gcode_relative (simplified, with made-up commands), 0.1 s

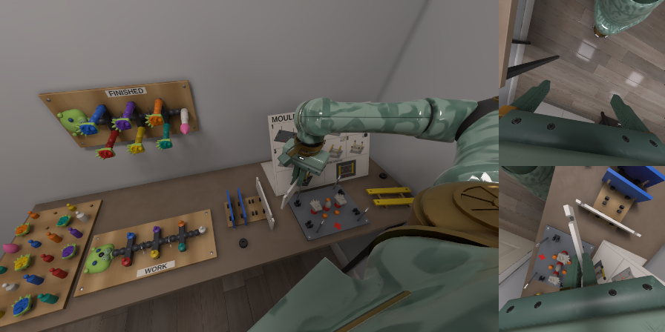R 342 -377 166, 0 1 -100, 95 30 0, 5. L 252 436 130, 2 -2 -100, -99 13 -2, 110. Base. Head -36 44. Camera 131 -48 581, 58 -42 -70, -59 -81 0

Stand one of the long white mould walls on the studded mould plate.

T1 G91 G1 X-6.1 Y-21.8 Z-9.4 A0.2 B0.0 C-7.9 S0.0
